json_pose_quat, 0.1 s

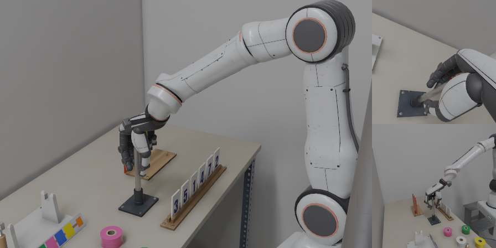R 620 45 133, -1 -1 -100, 99 -15 -1, 27, tips 21 42 176, 33 91 178, 9 91 178, -14 57 94, -31 55 85. Base. Camera -256 761 771, 63 -66 -41, -72 -69 1
{"arm": {"position": [0.620, 0.045, 0.133], "rotation": [0.002, 0.758, 0.652, -0.007], "gripper": 0.027, "thumb": [0.021, 0.042, 0.176], "index": [0.033, 0.091, 0.178], "middle": [0.009, 0.091, 0.178], "ring": [-0.014, 0.057, 0.094], "little": [-0.031, 0.055, 0.085]}, "base": [0.000, 0.000, 0.000]}

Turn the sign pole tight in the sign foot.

{"arm": {"position": [0.621, 0.044, 0.134], "rotation": [-0.001, 0.717, 0.697, -0.004], "thumb": [0.021, 0.043, 0.176], "index": [0.034, 0.092, 0.178], "little": [-0.030, 0.055, 0.084]}}
